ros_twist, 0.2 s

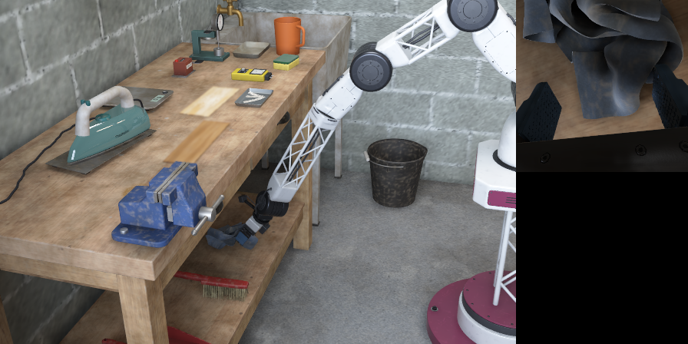R 961 48 297, 57 -10 -81, -18 -98 0, 94. Camera 204 2021 1619, 30 -84 -45, -95 -32 -4

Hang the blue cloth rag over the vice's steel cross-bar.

twist: {linear: {x: -0.006, y: -0.001, z: -0.078}, angular: {x: 0.00, y: 0.00, z: 0.00}}
gripper: {position: 0.094}
